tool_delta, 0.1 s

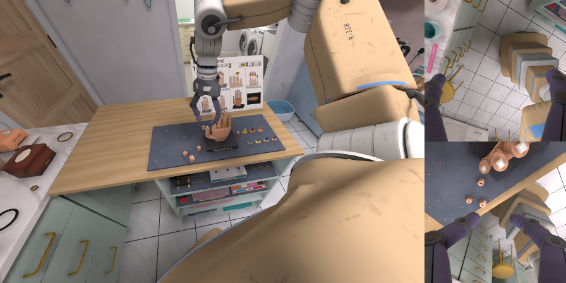R -24 330 406, -5 99 -12, 89 -1 -46, 39, tips 0 -28 146, 0 27 146. L -412 200 -55, 0 100 0, 76 0 65, 126, tips 0 75 146, 0 -74 147. Base. Head -40 48. Camera 536, 0 74 67, 100 0 0

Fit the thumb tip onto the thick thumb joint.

R478487529497504468501t500500500i500500500 L500500500 B500500500
